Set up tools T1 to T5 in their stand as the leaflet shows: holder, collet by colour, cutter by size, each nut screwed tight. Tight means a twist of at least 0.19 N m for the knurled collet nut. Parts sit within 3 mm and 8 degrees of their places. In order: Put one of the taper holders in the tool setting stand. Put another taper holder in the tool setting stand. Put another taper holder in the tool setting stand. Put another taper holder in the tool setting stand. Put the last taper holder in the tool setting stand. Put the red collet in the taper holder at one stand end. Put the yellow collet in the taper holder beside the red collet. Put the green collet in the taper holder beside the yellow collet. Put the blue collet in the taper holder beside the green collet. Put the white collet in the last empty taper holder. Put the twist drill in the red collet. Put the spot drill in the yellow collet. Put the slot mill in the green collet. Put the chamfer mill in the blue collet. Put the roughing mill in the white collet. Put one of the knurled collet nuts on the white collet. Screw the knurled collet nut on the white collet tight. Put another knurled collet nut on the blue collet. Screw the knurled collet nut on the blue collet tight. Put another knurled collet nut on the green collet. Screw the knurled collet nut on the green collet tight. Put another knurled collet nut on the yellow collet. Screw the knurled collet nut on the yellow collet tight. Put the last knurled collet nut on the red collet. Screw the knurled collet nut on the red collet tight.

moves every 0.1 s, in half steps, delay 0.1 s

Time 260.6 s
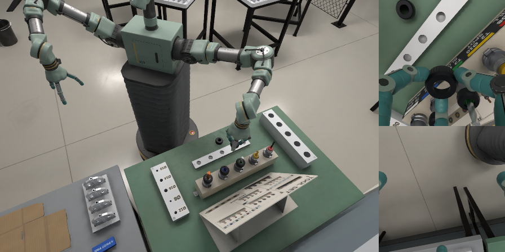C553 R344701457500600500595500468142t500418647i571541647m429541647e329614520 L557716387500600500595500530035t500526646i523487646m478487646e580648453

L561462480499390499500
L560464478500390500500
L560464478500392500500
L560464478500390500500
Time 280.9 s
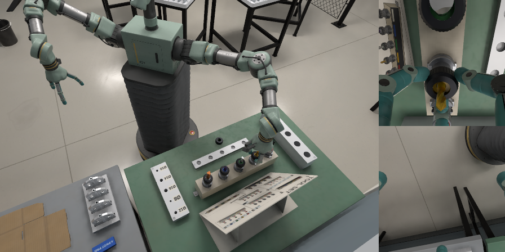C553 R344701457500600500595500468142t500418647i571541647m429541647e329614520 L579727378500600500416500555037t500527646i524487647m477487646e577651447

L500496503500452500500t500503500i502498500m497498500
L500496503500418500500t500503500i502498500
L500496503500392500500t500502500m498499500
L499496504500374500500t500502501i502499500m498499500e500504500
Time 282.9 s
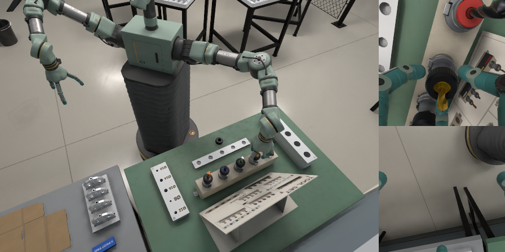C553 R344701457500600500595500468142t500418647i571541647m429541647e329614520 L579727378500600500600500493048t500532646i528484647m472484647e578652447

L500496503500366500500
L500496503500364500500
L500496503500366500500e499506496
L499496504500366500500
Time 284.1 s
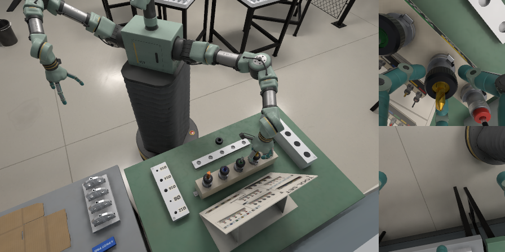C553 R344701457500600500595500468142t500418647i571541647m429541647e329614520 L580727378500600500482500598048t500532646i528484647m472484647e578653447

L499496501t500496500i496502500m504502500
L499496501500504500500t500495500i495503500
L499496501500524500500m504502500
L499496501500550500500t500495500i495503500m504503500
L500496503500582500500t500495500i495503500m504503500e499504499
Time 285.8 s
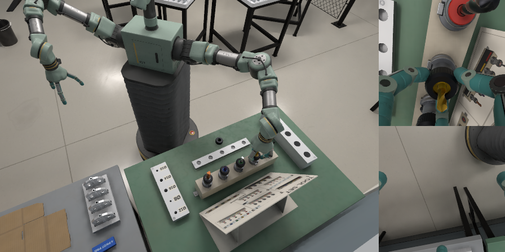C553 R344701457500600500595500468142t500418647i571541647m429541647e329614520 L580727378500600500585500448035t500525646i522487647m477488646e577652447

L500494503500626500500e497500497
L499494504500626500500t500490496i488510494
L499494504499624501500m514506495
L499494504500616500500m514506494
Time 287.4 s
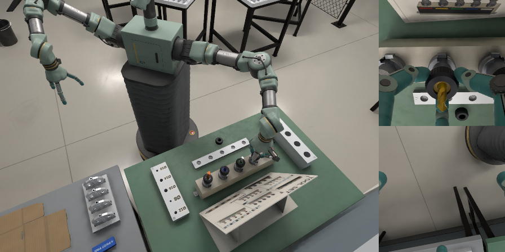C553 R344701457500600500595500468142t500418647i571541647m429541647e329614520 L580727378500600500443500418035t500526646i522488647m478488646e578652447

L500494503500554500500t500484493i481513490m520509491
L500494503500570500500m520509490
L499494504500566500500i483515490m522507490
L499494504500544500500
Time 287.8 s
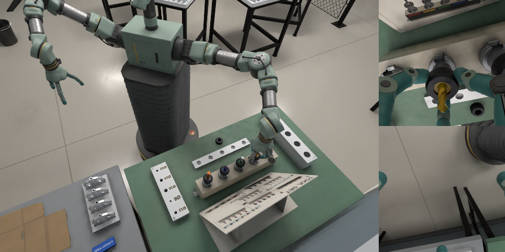C553 R344701457500600500595500468142t500418647i571541647m429541647e329614520 L580727378500600500419500441034t500525646i520486646m476490646e577651447

hold
hold
hold
hold
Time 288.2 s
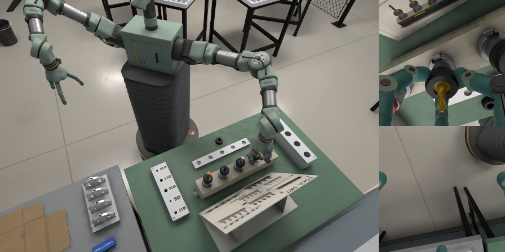C553 R344701457500600500595500468142t500418647i571541647m429541647e329614520 L580727378500600500414500449034t500525646i522488647m479487646e577651447

L500494503500528500500
L500494503500554500500
L500494503500570500500
L499494504500564500500
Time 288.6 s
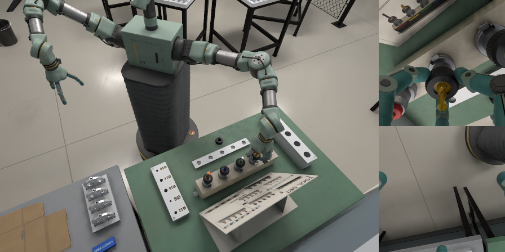C553 R344701457500600500595500468142t500418647i571541647m429541647e329614520 L580727378500600500404500471034t500525646i520486646m477490646e577651446

L499494504500544500500i484517490m523505490
L497494506499524499500i487520490m525502490
Li487522489m524500490
Li487524489m524499490
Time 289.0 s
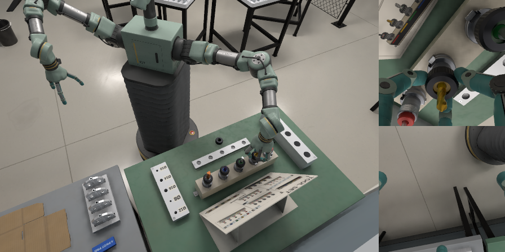C553 R344701457500600500595500468142t500418647i571541647m429541647e329614520 L580727378500600500401500489034t500525646i519483646m477493646e577651447

hold
L499494501500506500500i487525489m524497491
L499494501500518500500i488526489m525497491
L499494501500534500500
L499494501500542500500i488527488m525495491e499504499
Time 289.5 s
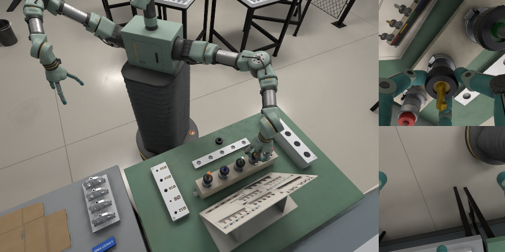C553 R344701457500600500595500468142t500418647i571541647m429541647e329614520 L580727378500600500400500494034t500525646i519483646m477493646e577651447

L499494501500542500500
L496494501500530500500m520501492
Li490525490m515508493
Li488517491m510515494
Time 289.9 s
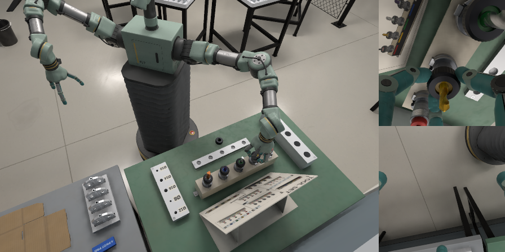C553 R344701457500600500595500468142t500418647i571541647m429541647e329614520 L580727377500600500401500514034t500527646i521490645m486480645e577651446

hold
Lm510516493
Lt500486495i490512494m508513495
L496496507500500500500t500495499i497504499m503504499
L496496507500494500500t500501500i501500500m500499500
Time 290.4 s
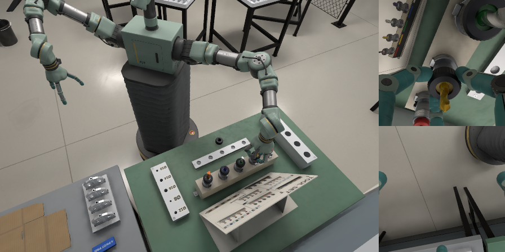C553 R344701457500600500595500468142t500418647i571541647m429541647e329614520 L580727377501600499401501516034t500528647i521490646m484481645e577651447

L496496507501476501500t500502500i502499500m499499500
L496496507501454501500t500503500i503499500m497499500
L497496506500426500500t500504500i503499500m496499500
L499498504500404500500t500502500i504496500m492500501
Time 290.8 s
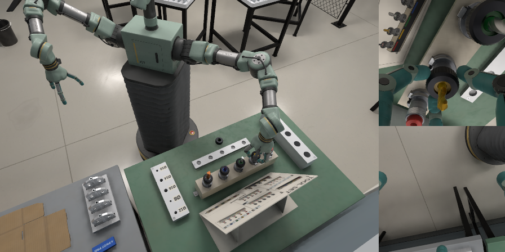C553 R344701457500600500595500468142t500418647i571541647m429541647e329614520 L580727378500600500400500492042t500531647i525489646m482478646e577651446

L499498504500392500500i504496500m491503501
L500496503500388500500i502496500m492505501
L499496504500388500500e500506497
L500496503499388499500
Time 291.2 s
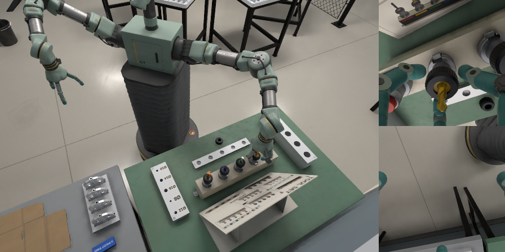C553 R344701457500600500595500468142t500418647i571541647m429541647e329614520 L580727378500600500426500433048t500532647i528484646m473483647e577651446

L499496504500388500500
L499496504499388499500
L497494503499386501500
L497496503499392499500
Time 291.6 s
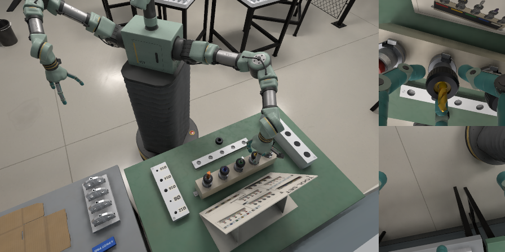C553 R344701457500600500595500468142t500418647i571541647m429541647e329614520 L580727378500600500485500401048t500532647i528484646m472483647e577651447

L499496501500424500500
L500496503500462500500
hold
L499496504
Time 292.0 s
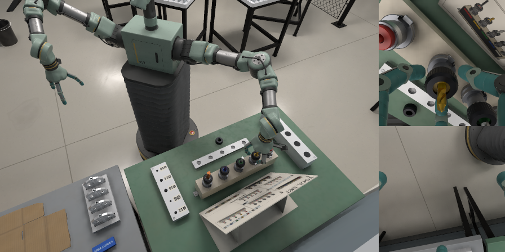C553 R344701457500600500595500468142t500418647i571541647m429541647e329614520 L580727378500600500519500402048t500532647i528484646m472483647e577651447

hold
Lt500495500i497502500m503503500
Lt500494500i496502500m504503500
L499496504500504500500t500494500i496502500m504503500
L499496504500524500500t500494500i496502500m505503500
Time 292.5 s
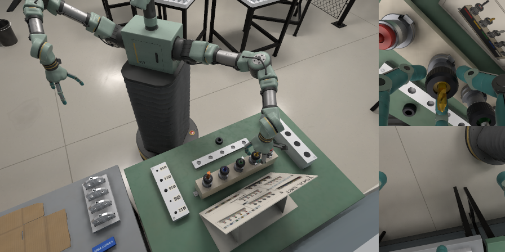C553 R344701457500600500595500468142t500418647i571541647m429541647e329614520 L580727378500600500518500402041t500527647i525485646m475486647e577651447

L499496504500546500500t500499499i496502500m505503500e499504499
L499496504500566500500t500497499i499501500m502501500
L499496504500574500500t500491497i492505497m509504496
L499496504499570499500t500485494i486510493m516508492
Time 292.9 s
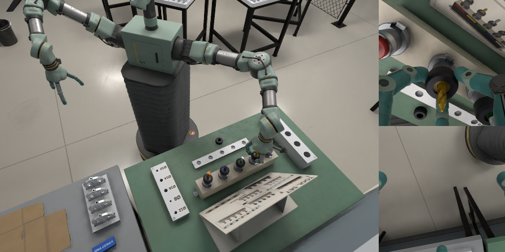C553 R344701457500600500595500468142t500418647i571541647m429541647e329614520 L580727378500600500490500400037t500527647i523486647m477487647e577652447

L499496504499558499500t500481492i481513490m521510489
L499494504500538500500i484515490m523508489
Li486517491m524506490
L499494504i486519490m524503490
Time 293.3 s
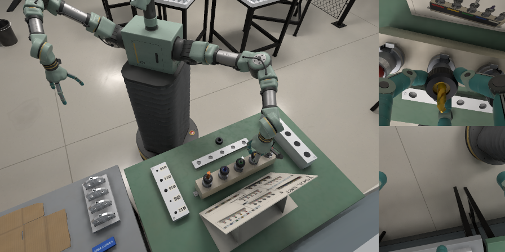C553 R344701457500600500595500468142t500418647i571541647m429541647e329614520 L579727378500600500460500408035t500525647i519483646m476492646e577651447

Li487520490m524502490
hold
L499494504500504500500i487522490m524501490
L499494504500518500500
L499494504500534500500i488523490m525500490
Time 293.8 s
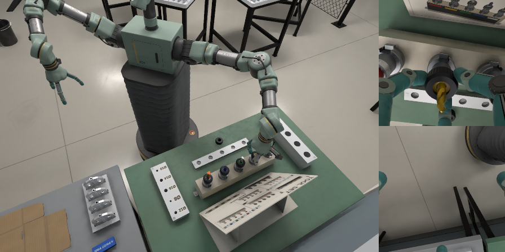C553 R344701457500600500595500468142t500418647i571541647m429541647e329614520 L579727378500600500457500410034t500525647i519483646m476492646e577651447

L499494504500542500500
L500494503500542500500i489526489m526497490
L500494503500530500500i490527489m526495490
Li487523489m527494490
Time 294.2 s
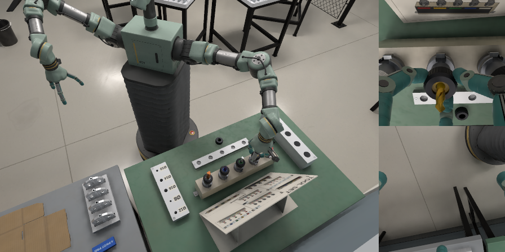C553 R344701457500600500595500468142t500418647i571541647m429541647e329614520 L579727377500600500439500421034t500523646i523486646m475494646e577651446

hold
hold
hold
L500494506499502499500t500492497i491509496m512503496
L500488506t500500501i499500500m500501500
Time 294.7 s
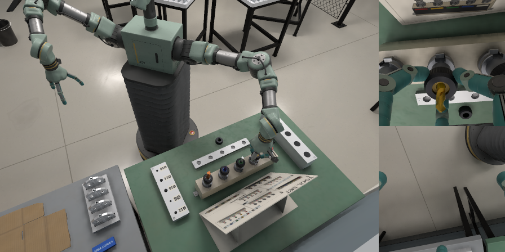C553 R344701457500600500595500468142t500418647i571541647m429541647e329614520 L579727378500600500438500422035t500524647i523487646m478488646e577651446

L500464506t500501500i501499500m499499500
L496438507500500500500t500502499i503499500m499498500e498480507
L483428520500480500500t500502499i504498500m498498500
L467446538500454500500t500508500i507496500m494496500
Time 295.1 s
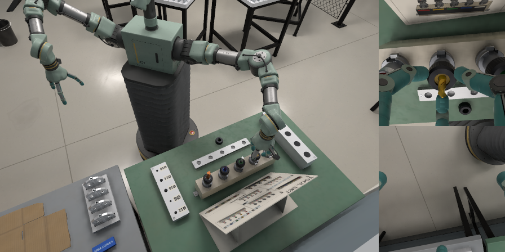C553 R344701457500600500595500468142t500418647i571541647m429541647e329614520 L579719378500600499440500420040t500527647i525486646m476487647e578648449

L451488556500424500500t500510500i507496500m492495500
L443524567500406500500
L441546569501402501500i503498500m496497500e538570544
L441550566501406501500e531570537
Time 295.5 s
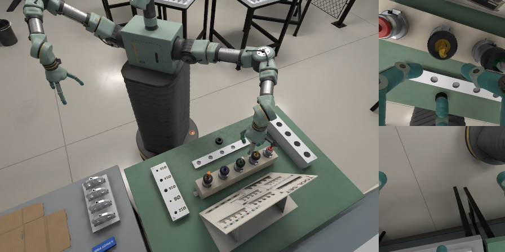C553 R344701457500600500595500468142t500418647i571541647m429541647e329614520 L570721388500600499486499401057t500537647i532482646m468482647e584654458

L441550563500408500500e521544530
L441550566500406500500e514510528
L440552570500404500500
L438554574501400501500
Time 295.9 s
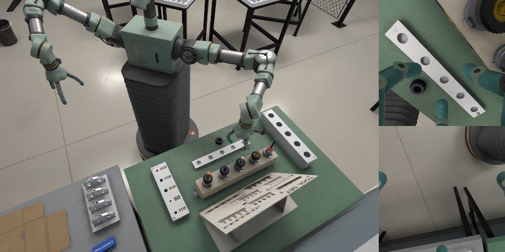C553 R344701457500600500595500468142t500418647i571541647m429541647e329614520 L560731399501600499541499409059t500537647i533481646m468481647e587659463

L437556576501398501500
L435556574501396501500
L437556570499396501500
L445554561499404501500
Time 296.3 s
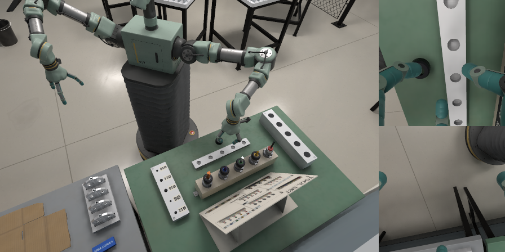C553 R344701457500600500595500468142t500418647i571541647m429541647e329614520 L549741411501600500586499449059t500537647i533481646m468481647e588659465

L458546549499420501500
L476530529501448501500
L488512514
hold
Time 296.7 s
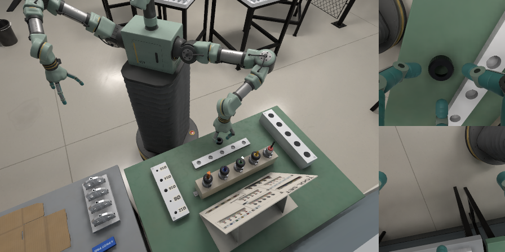C553 R344701457500600500595500468142t500418647i571541647m429541647e329614520 L543747418500600500599500483059t500537647i533481646m468481647e588662465

hold
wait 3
L501500501
hold
hold
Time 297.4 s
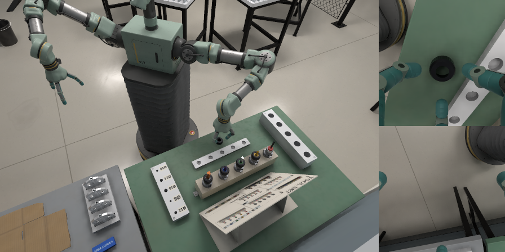C553 R344701457500600500595500468142t500418647i571541647m429541647e329614520 L543748417500600500599500484059t500537647i533481646m468481647e588662464

hold
L501500501t500499500m501501500
L500516503t500495500i496502500m505503500
L500534503
L499548501t500495500i496502500m505503500
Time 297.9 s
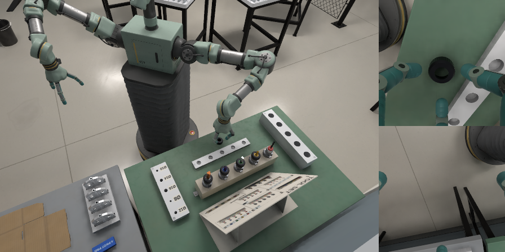C553 R344701457500600500595500468142t500418647i571541647m429541647e329614520 L543750417500600500599500484052t500533647i530483646m471483647e588664464

L501548501t500495500i496502500m505503500
L500532503t500495500i496502500m505503500
L500514503t500495500i496502500m505503500
Lt500495500i496502500m505503500
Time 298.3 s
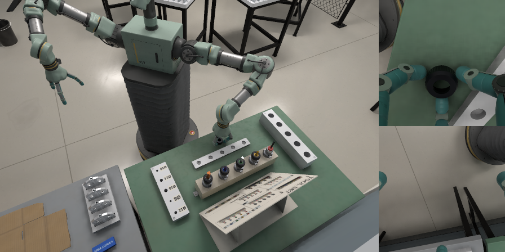C553 R344701457500600500595500468142t500418647i571541647m429541647e329614520 L543757417500600500599500484041t500528647i526485646m476486647e588668463

Lt500500501i496502500m505503500
Lt500499500i499500500m502501500
Lt500495498i496503498m506503497
Lt500491496i492505496m510505495
Lt500490496i489506496m512507495
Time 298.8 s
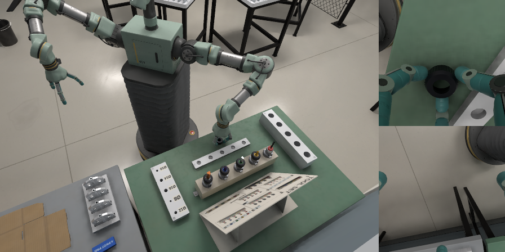C553 R344701457500600500595500468142t500418647i571541647m429541647e329614520 L543757417500600500599500484038t500526647i524486646m478487647e588668463

Li489506496
L500494503
L501468501
L504438499500496500500
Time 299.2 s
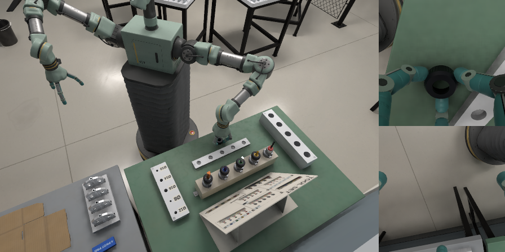C553 R344701457500600500595500468142t500418647i571541647m429541647e329614520 L543757417500600500599500484036t500525646i524486646m478487646e588667463

L514404495499486499500
L527388488500472500500
L546388478500454500500
L561396468500438500500
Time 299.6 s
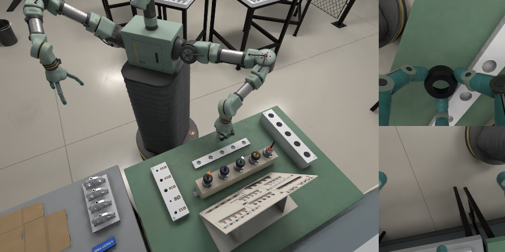C553 R344701457500600500595500468142t500418647i571541647m429541647e329614520 L546742416500600500600500494036t500525646i524486646m478487646e588656467

L577410461500422500500
L588422456500412500500
L595430452500408500500
L597432450500406500500
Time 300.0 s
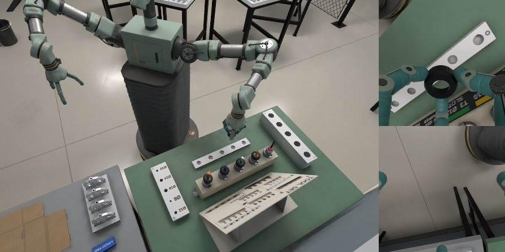C553 R344701457500600500595500468142t500418647i571541647m429541647e329614520 L560726408500600500592500540036t500525646i524486646m478487646e588649470

L597432450499404499500
L595434452499404499500
L594434453499404499500
L594434453500404500500
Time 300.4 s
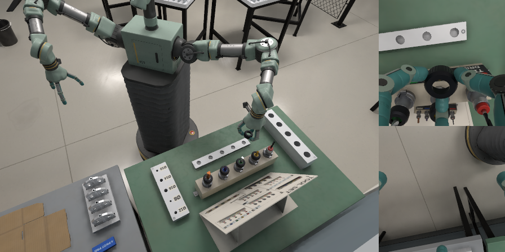C553 R344701457500600500595500468142t500418647i571541647m429541647e329614520 L577715399500600500554500584036t500525646i524486646m478487646e587649468

L594434453500406500500
L591440456499410499500
L574464464499426499500
L553494474499446499500
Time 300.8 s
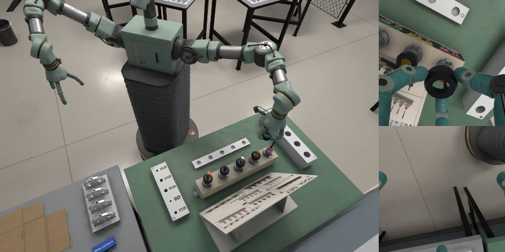C553 R344701457500600500595500468142t500418647i571541647m429541647e329614520 L593705390499600500501500600036t500525646i524486646m478487646e583647459

L528508486499468499500
hold
L503498500
Li490507496m511506495
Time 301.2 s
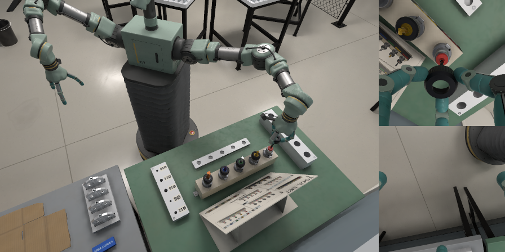C553 R344701457500600500595500468142t500418647i571541647m429541647e329614520 L599706387500600500481500598036t500525646i524486646m478487646e582647456

hold
L499498504
L499508504
L500520506
